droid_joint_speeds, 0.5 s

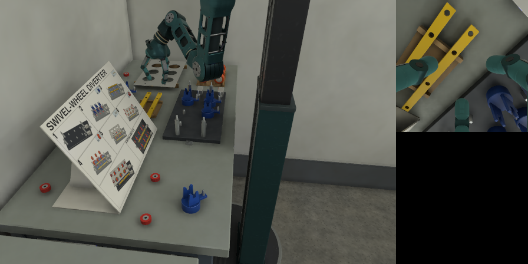R joints 52 3 117 36 -96 128, 337 -221 117, 3 -1 -100, -98 -19 -3, 62, tips 0 -39 152, 34 20 153, -34 20 153. Torso joints 811. Base. Camera 5 955 632, 12 -83 -55, -99 -14 1

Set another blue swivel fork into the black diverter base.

[-0.36, 0.52, -0.81, -0.13, 0.33, 0.03, 0.58, 0.000, 0.000, 0.000, 0.000, 0.000, 0.000, 0.000, 0.000, 0.000, 0.000, 0.000, 0.000, 0.000]
